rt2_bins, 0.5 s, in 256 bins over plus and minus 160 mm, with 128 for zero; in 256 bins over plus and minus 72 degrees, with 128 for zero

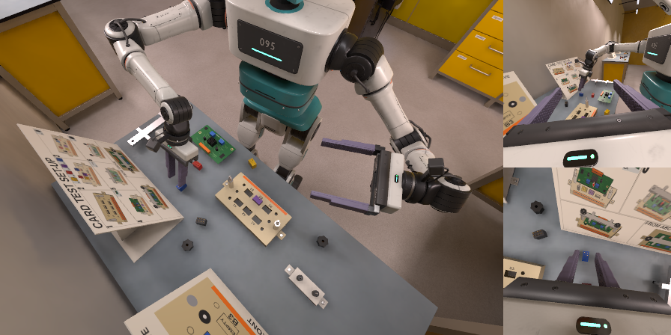R 534 -95 74, 35 -3 -93, -11 -99 -1, 39. L 374 288 282, 26 -96 -11, -96 -27 10, 128. Base. Camera 679 283 754, -40 -25 -88, -54 84 1

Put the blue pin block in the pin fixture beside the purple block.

0 128 129 121 127 128 129 177 128 128 128 128 128 128 0 128 128 128
